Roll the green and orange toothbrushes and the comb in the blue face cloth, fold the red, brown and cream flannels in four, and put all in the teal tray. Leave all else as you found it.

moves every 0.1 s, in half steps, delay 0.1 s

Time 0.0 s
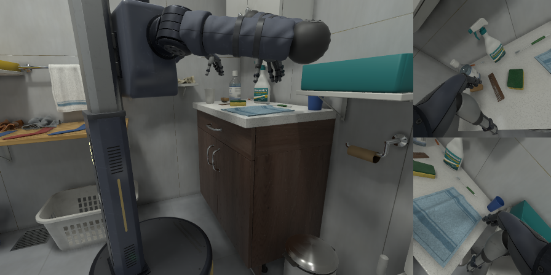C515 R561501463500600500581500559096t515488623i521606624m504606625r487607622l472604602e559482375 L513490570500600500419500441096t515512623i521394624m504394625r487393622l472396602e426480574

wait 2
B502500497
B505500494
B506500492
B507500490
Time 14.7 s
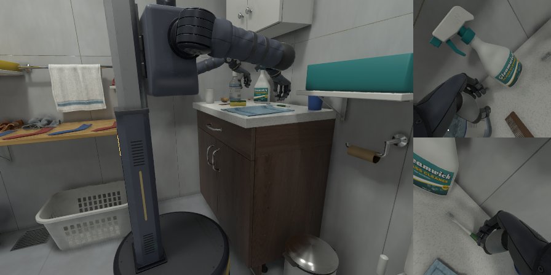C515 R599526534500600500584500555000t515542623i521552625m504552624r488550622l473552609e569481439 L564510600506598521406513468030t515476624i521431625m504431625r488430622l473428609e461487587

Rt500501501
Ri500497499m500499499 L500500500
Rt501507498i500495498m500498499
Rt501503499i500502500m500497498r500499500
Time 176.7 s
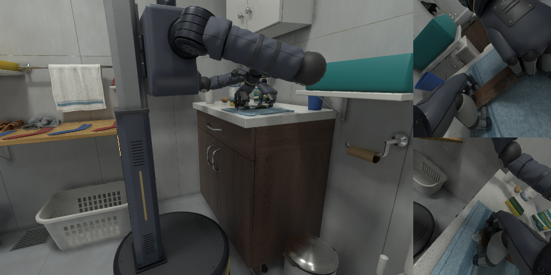C515 R542537496502600497462503592025t516519606i516575608m506543575r490541566l478539559e572495399 L575537511501600497462503592025t516481606i516424607m506457569r490459561l478460555e497505563

Lm500500504r500501504l501501503
Rm501500500 Lm500500503
Lr500500502l500500502
hold
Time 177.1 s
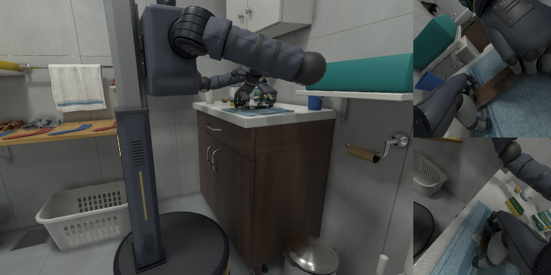C515 R542537496502600497462503592030t516516607i516578608m506543574r490541566l478539559e572495399 L575537511501600497462503592029t516483607i516422607m506457574r491460565l479461558e497505563

hold
R500500497 L501498496500500497500
R500498493500502500500 L503498492
R502494494 L502496494
R501490498 L501492498
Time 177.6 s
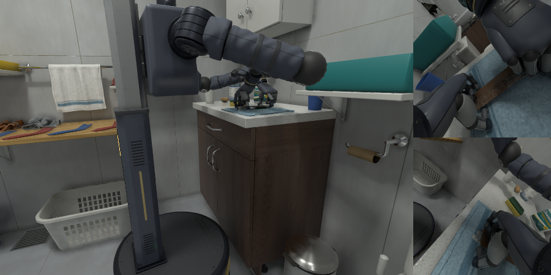C515 R542536495502600497462503593030t516516607i516578608m507543575r490541566l478539559e572495398 L576537509502600496462504592029t516483607i516422607m506457574r491460565l479461559e497505563

R500482500 L500482500
R499474502 L499476502
R495470506 L497474508
R489474515497500500500 L497476515
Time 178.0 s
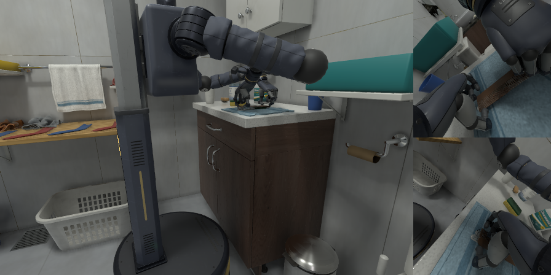C515 R542532495502600497463503593030t516516607i516578608m507543575r490541566l478539559e573493399 L576533510502600496462504592029t516483607i516422607m506457574r491460565l479461559e497503564

R485480524 L494480525497500500500
R484486533496500499500 L491486533496500499500
R483490534 L489492536
R480492535497500498500t500504499i500496500 L489494536497500498500t500496500i500504501
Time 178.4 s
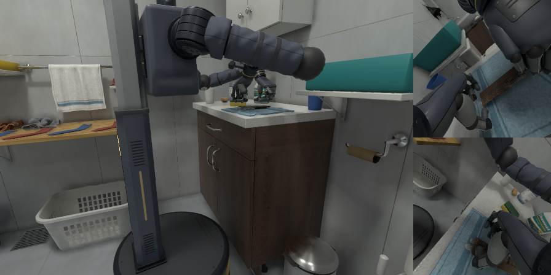C515 R538528502502600494462506592030t516516607i516578608m507543575r490541566l478539559e574491408 L574529517503600494462506592029t516483607i516422607m506457574r491460565l479461559e494502567

R479500532t501509499i501492500 L490498535t501495500i501510501
R481506533498500499500t500503499i500497499m500500498r500500499l501500499 L490504535498500499500i501507501
R483510534498500499500t500501500i500498500m499500500r500499500l501500500 L489510536497500500500t500497500i500505500
R481512533498500499500t500501500i500496500 L489512536497500500500t500498500i500502500
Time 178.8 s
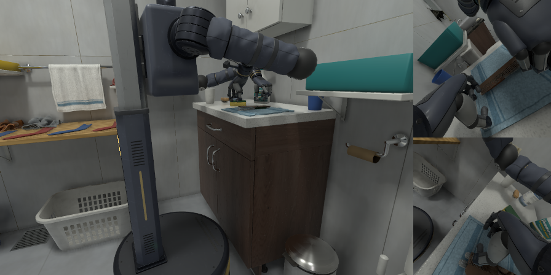C515 R534529509503600493462508592022t516521606i517573607m506544573r490540566l479539559e573491418 L571529524504600492462509592020t517479607i517430608m506457574r491460565l479461559e490503570

R481514533498500499500m500500501e494498540 L490510537
R481512533498500499500t501503500 L490510535498500499500t500498500e479496515
R483510530498500499500t500501500i500499500 L489510532t500500499i500502499
R485510524t500502499i500498499m500500498r500501498l500500499 L492508529498500499500t500498499i500503499m500500498r499500499l500500499
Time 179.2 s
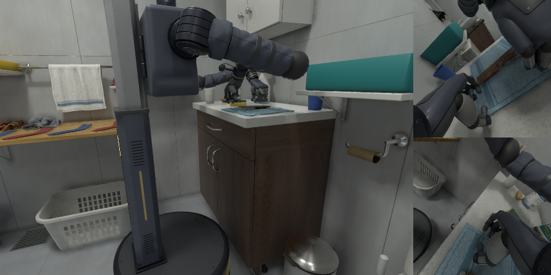C515 R530531515504600491462510592018t517523606i517568608m506543574r490540566l479539559e571491427 L570532531504600491462510592017t517476607i517432608m506457574r491460565l479461559e486503573

R490508517t500501500i500499500m499500500r500501500l500499500 L494506518t500500499i500501500m500500501r500500501l500500501
R495504511500500500500t500501500i500497500m500500499r500500499l500500499 L497504510t500498500i500502500m500500499r500500499l500500499
Rt501502501i500500501m500500501r500500501l500500501 Li500499500m500500501r500500501l500500501
Rt500502500i500498500m501500500r500499500l500501500 Lt501498501
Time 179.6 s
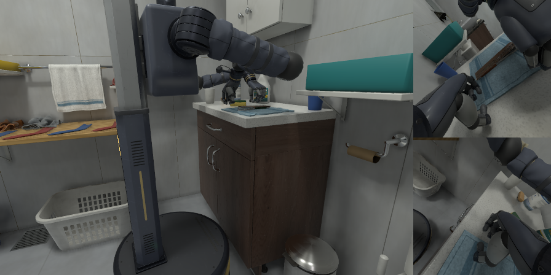C515 R528533519504599490462510592015t517525606i517567607m506543573r490540565l479539559e570491430 L568533535505599490462511592015t517475606i517434608m506457573r490460565l479461559e484503573

Ri500501500m500500501r500500501l500500501
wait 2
R500500500 L500502500
R500502500
R500506500 L500506500
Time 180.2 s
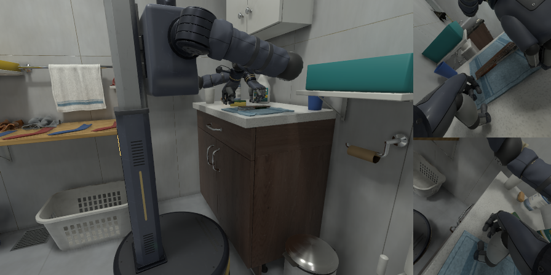C515 R529533519504599490462510592014t517527606i517567608m506543574r490540566l478539560e570492430 L568533535505599490462511592014t518474607i517433607m506457574r490460566l478461560e484503573

R500508500 L500508500
R500510500 L500510500
R501512498 L498510499
R501512498 L498512499
